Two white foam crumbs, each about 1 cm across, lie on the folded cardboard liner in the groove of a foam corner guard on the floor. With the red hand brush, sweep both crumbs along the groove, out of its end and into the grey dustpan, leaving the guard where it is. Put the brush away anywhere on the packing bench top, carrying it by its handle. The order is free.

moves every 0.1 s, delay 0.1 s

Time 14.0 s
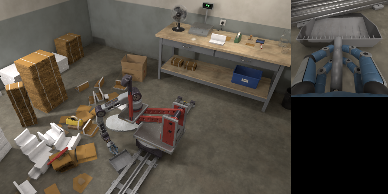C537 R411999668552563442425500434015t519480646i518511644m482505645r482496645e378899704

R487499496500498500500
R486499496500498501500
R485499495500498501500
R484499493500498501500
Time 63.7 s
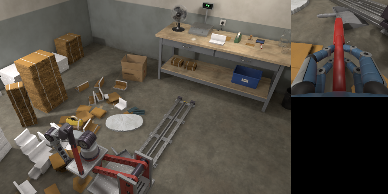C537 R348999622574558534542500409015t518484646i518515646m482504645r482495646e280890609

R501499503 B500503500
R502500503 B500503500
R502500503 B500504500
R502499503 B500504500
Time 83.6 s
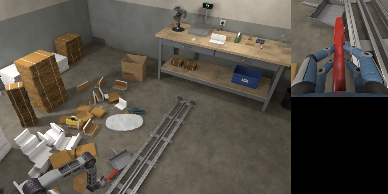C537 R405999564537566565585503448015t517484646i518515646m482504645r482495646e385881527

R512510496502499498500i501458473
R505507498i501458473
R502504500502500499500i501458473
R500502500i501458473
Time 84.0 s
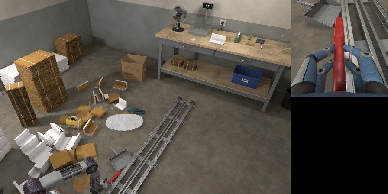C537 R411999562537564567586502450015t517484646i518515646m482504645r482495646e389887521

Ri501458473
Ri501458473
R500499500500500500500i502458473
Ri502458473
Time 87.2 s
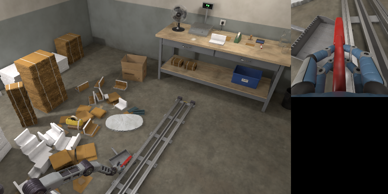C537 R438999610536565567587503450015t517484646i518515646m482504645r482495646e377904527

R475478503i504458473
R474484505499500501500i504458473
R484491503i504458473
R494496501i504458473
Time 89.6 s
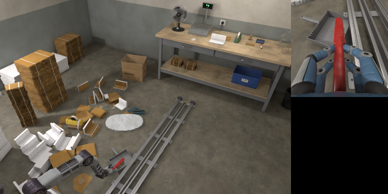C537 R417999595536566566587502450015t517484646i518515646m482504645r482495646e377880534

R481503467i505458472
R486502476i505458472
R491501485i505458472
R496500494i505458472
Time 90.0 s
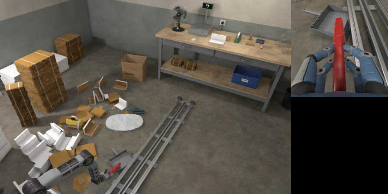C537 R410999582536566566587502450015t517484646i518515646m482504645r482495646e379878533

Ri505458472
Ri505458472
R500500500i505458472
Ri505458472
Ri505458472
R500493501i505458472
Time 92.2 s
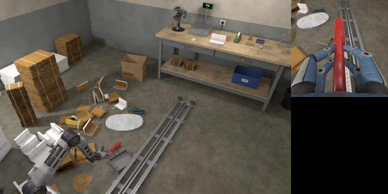C537 R413933592545562565585493447015t517484646i518515646m482504645r482495646e364809525

R504447510502501497500i505458472
R504447511i505458472
R503447510502500498500i505458472
R501446509i505458472
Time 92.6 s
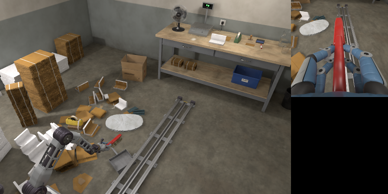C537 R415910596547559565584492446015t517484646i518515646m482504645r482495646e356794517

R499446508502501499500i505458472
R498445507i505458472
R496446506501500500500i505458472
R496446507i505458472
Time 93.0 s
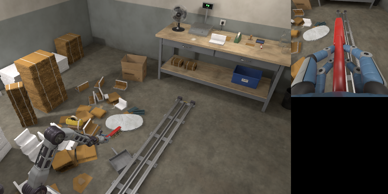C537 R414886599548558566584492446015t517484646i518515646m482504645r482495646e347782507

R497446509502500500500i505458472
R498446510503499500500i505458472
R498447510503499500500i505458472
R497448511503499500500i505458472
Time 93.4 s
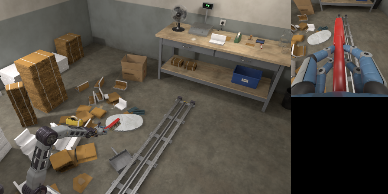C537 R412863603547557567584494446015t517484646i518515646m482504645r482495646e340774498

R497449512503499500500i505458472
R496449513503498500500i505458472
R494448515503497501500i505458472
R493448517502497502500i505458472
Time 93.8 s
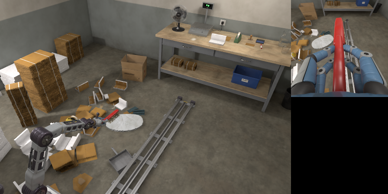C537 R411841608546555570585496448015t517484646i518515646m482504645r482495646e334770492

R493448517502497502500i505458472
R493448516503496501500i505458472
R493448515504496500500i505458472
R493448513504496500500i505458472
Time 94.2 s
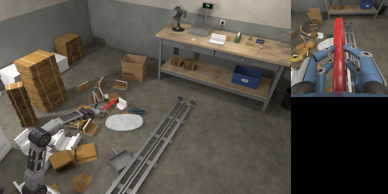C537 R408818615540554574588500452015t517484646i518515646m482504645r482495646e332768491

R492448510504496500500i505458472
R493456507504497500500i505458472
R495469505503498499500i505458472
R497483503i505458472
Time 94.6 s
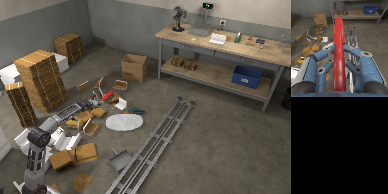C537 R404798619536551578590502457015t517484646i518515646m482504645r482495646e332768490

Ri505458472
Ri505458472
Ri505458472
Ri505458472
Ri505458472 B500498500
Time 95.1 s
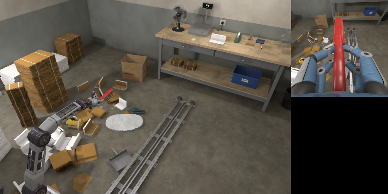C537 R404795620536551578590502457015t517484646i518515646m482504645r482495646e331768491

Ri505458472 B500495500
Ri505458472 B500490500
Ri505458472 B500484500
Ri505458472 B500479500
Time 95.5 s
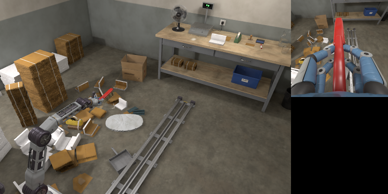C537 R405795622536551578590502457015t517484646i518515646m482504645r482495646e332768492

Ri505458472 B500474500
Ri505458472 B499469500
Ri505458472 B499464500
Ri505458472 B500460500
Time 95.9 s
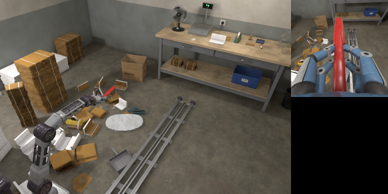C537 R410795631536551578590502457015t517484646i518515646m482504645r482495646e338768502

Ri505458472 B500456500
Ri506458472 B499452500
Ri506458472 B499448500
Ri506458472 B500444500
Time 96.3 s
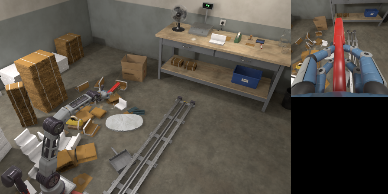C537 R420795648536551578590502457015t517484646i518515646m482504645r482495646e347768518

Ri506458472 B499440500
Rt501529485i506458472 B499437500
Ri506458472 B499435500
Ri506458472 B499433500
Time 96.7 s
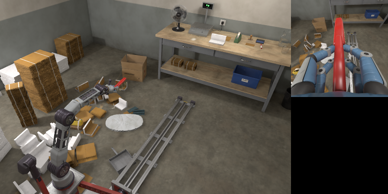C537 R433795670536551578590502457015t517484646i518515646m482504645r482495646e360768541

Ri506458472 B499431500
Ri506458472 B499429500
Ri506458472 B499428500
Ri506458472 B499427500
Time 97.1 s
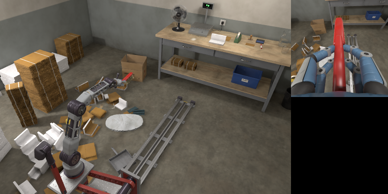C537 R448795696536551578590502457015t517484646i518515646m482504645r482495646e376768567

Ri506458472 B499426500
Ri506458472 B499426500
Ri506458472 B499426500
Ri506458472 B499426500
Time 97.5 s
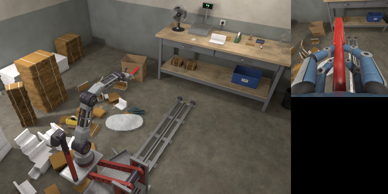C537 R464795724536551578590502457015t517484646i518515646m482504645r482495646e392768595

Ri506458472 B499427500
Ri506458472 B499429500
Ri506458472 B499431500
Ri506458472 B499432500
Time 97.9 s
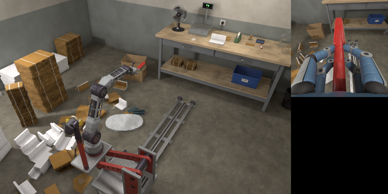C537 R480795752536551578590502457015t517484646i518515646m482504645r482495646e408768623

Ri506458472 B499434500
Ri506458472 B499437500
Ri506458472 B500441500
Ri506458472 B500444500
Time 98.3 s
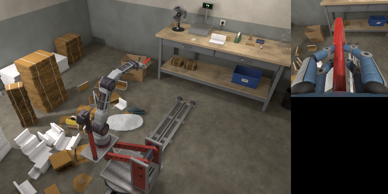C537 R495795777536551578590502457015t517484646i518515646m482504645r482495646e422768648

Ri506458472 B499447500
Ri506458472 B499451500
Ri506458472 B499455500
Ri506458472 B499459500
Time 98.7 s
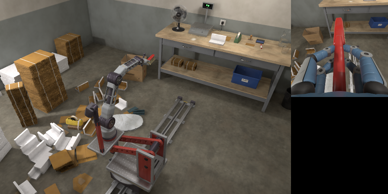C537 R506795797536551578590502457015t517484646i518515646m482504645r482495646e434768668

Ri506458472 B500464500
Ri506458472 B500469500
Ri506458472 B499473500
Ri506458472 B500478500
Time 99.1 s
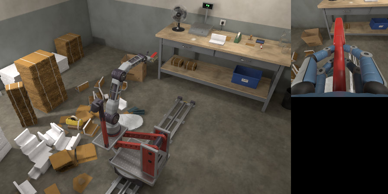C537 R514795811536551578590502457015t517484646i518515646m482504645r482495646e442768682

Ri507458472 B500483500
Ri507458472 B500489500
Ri507458472 B500494500
Ri507458472 B500497500
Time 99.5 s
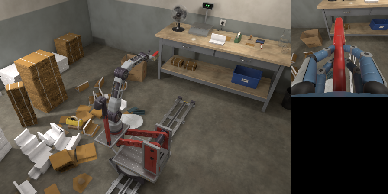C537 R518795818536551578590502457015t517484646i518515646m482504645r482495646e446768689

Ri507458472 B500496500
Ri507458472 B499491500
Ri507458472 B500485500
Ri507458472 B500479500
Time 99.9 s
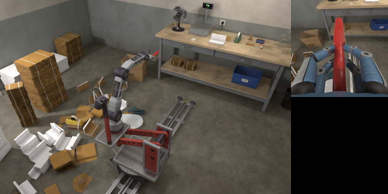C537 R520795820536551578590502457015t517484646i518515646m482504645r482495646e447768691

Ri507458472 B499475500
Ri507458472 B500470500
Ri507458472 B500465500
Ri507458472 B499461500
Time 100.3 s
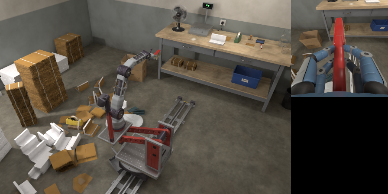C537 R525795829536551578590502457015t517484646i518515646m482504645r482495646e452768700

Ri507458472 B499457500
Ri507458472 B500452501
Ri507458472 B500448500
Ri507458472 B499445500
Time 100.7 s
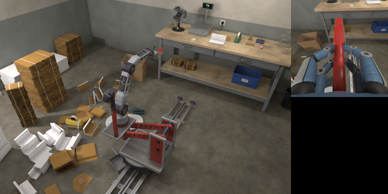C537 R534795845536551578590502457015t517484646i518515646m482504645r482495646e462768716

Ri507458472 B499442500
Ri507458472 B499439500
Ri507458472 B499436500
Ri507458472 B499433500
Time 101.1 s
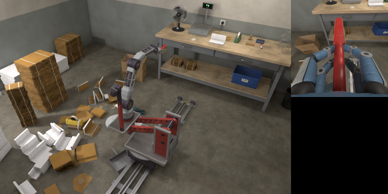C537 R547795867536551578590502457015t517484646i518515646m482504645r482495646e474768738

Ri507458472 B499431501
Ri507458472 B499429500
Ri507458471 B499428500
Ri507458471 B499427500
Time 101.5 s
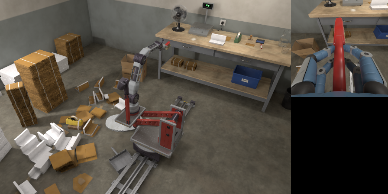C537 R561795893536551578590502457015t517484646i518515646m482504645r482495646e489768764

Ri507458472 B499426501
Ri507458472 B499426500
Ri507458472 B499426500
Ri508458471 B499426500
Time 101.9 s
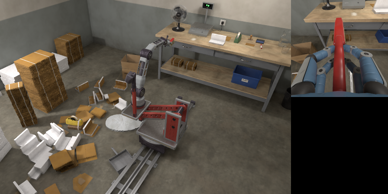C537 R578795922536551578590502457015t517484646i518515646m482504645r482495646e505768792

Ri508458471 B499427500
Ri508458471 B499428500
Ri508458472 B498430500
Ri508458472 B498432500
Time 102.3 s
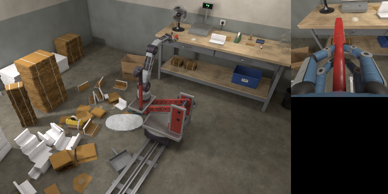C537 R594795949536551578590502457015t517484646i518515646m482504645r482495646e522768820

Ri508458471 B500434500
Ri508458471 B500436501
Ri508458471 B498439501
Ri508458471 B498442500
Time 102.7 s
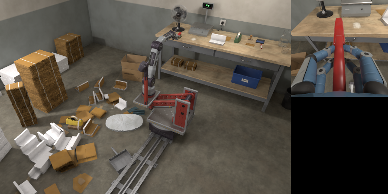C537 R608795975536551578590502457015t517484646i518515646m482504645r482495646e536768845

Ri508458471 B500446500
Ri508458471 B500450500
Ri508458471 B499453500
Ri508458471 B499457500
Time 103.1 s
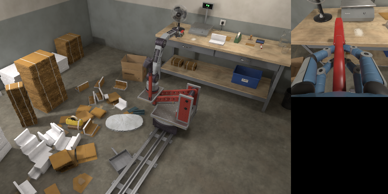C537 R620795996536551578590502457015t517484646i518515646m482504645r482495646e548768866

Ri508458471 B499462500
Ri508458471 B499467500
Ri508458471 B500472500
Rt500529484i508458471 B500476500
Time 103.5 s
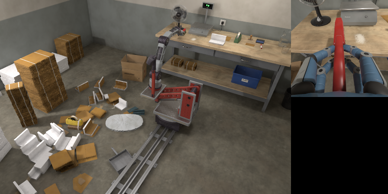C537 R629795999536551578590502457015t517484646i518515646m482504645r482495646e557768881

Ri508458471 B499481500
Ri508458471 B500486500
Ri508458471 B500492500
Ri508458471
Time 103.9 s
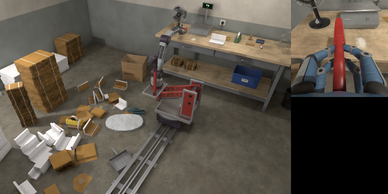C537 R633795999536551578590502457015t516484646i518515646m482504645r482495646e561768888

Rt501529485i508458472
Ri508458471
Ri508458471
Ri508458471
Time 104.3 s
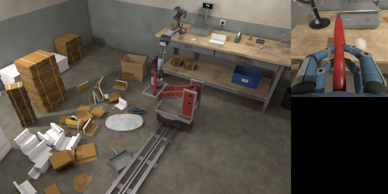C537 R633795999536551578590502457015t517484646i518515646m482504645r482495646e561768889

Ri508458471
Ri508458471
Ri508458471
Ri508458471
Ri508458471
R501500501i508458471
R504503507501497500500i508458471
R509506516501493500500i508458471
R517512529501488501500i508458471
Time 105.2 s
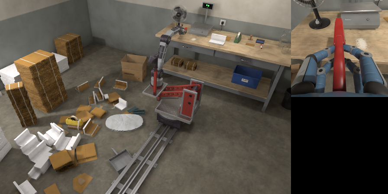C537 R634796999534550579591502459015t517484646i518515646m482504645r482495646e562769890

R523516538501484501500i508458471
R525517541501483501500i508458471
R524515539502484501500i508458471
R520519532502487501500i508458471
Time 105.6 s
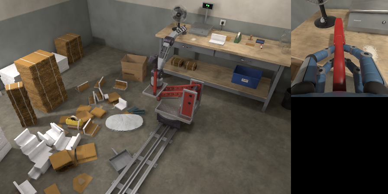C537 R642802999516551584598504479015t517484646i518515646m482504645r482495646e577782906

R514524524502490501500i508458471
R508522515502494500500i508458471
R504519506i508458471
R501511501i508458471
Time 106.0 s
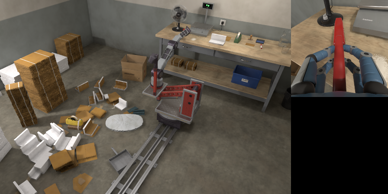C537 R648812999503551586600505494015t517484646i518515646m482504645r482495646e590799918

R500504500501500500500i508458471
R500500500i508458471
Ri508458471
Ri508458471
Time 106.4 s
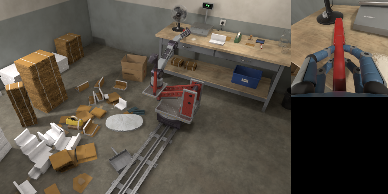C537 R648815999502550586600505495015t517484646i518515646m482504645r482495646e590799918

R500501500i508458471
R500503500i508458471
R500504500i508458471
R500504500i508458471
R500504500i508458471
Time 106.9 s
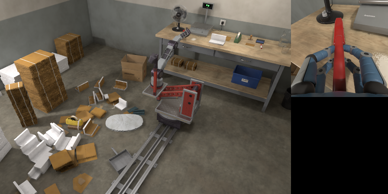C537 R648816999502550586600505494015t517484646i518515646m482504645r482495646e590799918

R500504500i508458471
R500499500i508458472
Ri508458472
Ri508458472
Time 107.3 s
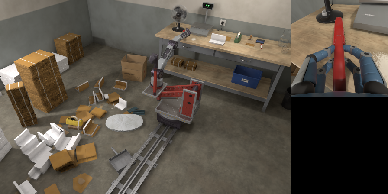C537 R648817999502550587600505494015t517484646i518515646m482504645r482495646e589798917

Ri508458472
Ri508458472
Ri508458472
R500500500500500500500t500518492i505472486m500475485r500525485
Rt500503499i501495498m500495498r500505498
Rt500499500i500500501m500501500r500499500
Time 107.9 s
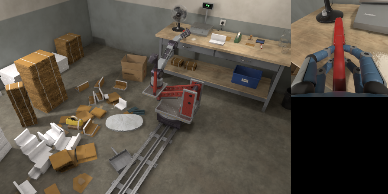C537 R648817999502551586600505494016t517483646i518515646m482504646r482494646e590798918

Ri500501500
Rt500500499m500500499
Rt500500499i500500499m500500499r500500499
Rt500497499i500503499m500503499r500497499
Rt501491500i500508500m500510500r500490500
Rt501488501i500512500m500517501r500483501
